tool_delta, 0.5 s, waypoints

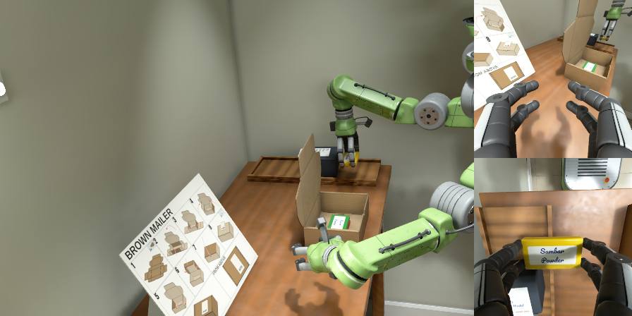R 310 750 1721, 8 100 -2, -33 1 -94, 89, tips 18 -53 147, 18 52 147, -18 51 147, -18 -53 147. L 102 723 1115, -23 41 89, 96 -3 26, 45, tips 19 31 146, 18 -31 146, -18 -31 146, -18 31 147. Base. Camera 1638, -4 38 92, 99 12 0

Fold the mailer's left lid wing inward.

R519693501499495500485t500521499i500467497m500467497r500535497 L519446587490528503501t500500500i500500500m500499500r500500500 B500500500
